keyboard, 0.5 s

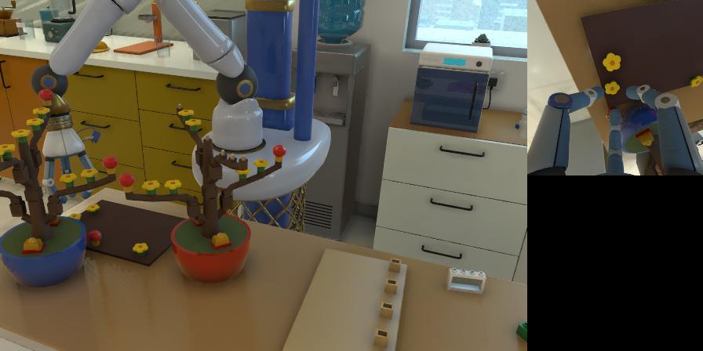R -427 507 978, 12 97 -20, 46 -24 -86, 38, tips 0 -27 146, 23 14 147, -23 13 147. Base. Camera 585, 1 42 91, 100 -1 0

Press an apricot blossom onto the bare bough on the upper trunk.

> a6 f15 s4 k1 q1 x1
